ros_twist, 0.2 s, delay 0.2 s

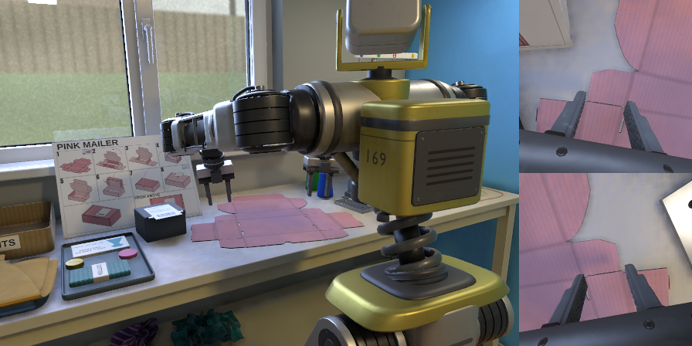R 550 -187 67, 3 10 -99, -21 -97 -10, 50. L 616 137 70, 14 -14 -98, -22 -97 11, 50. Base. Camera -527 468 420, 90 -37 -22, -39 -92 -2

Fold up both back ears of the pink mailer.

right_twist: {linear: {x: 0.010, y: 0.007, z: -0.180}, angular: {x: 0.00, y: 0.00, z: 0.00}}
right_gripper: {position: 0.050}
left_twist: {linear: {x: 0.009, y: -0.004, z: -0.181}, angular: {x: 0.00, y: 0.00, z: 0.00}}
left_gripper: {position: 0.050}
cmd_vel: {linear: {x: 0.000, y: 0.000}, angular: {z: 0.00}}
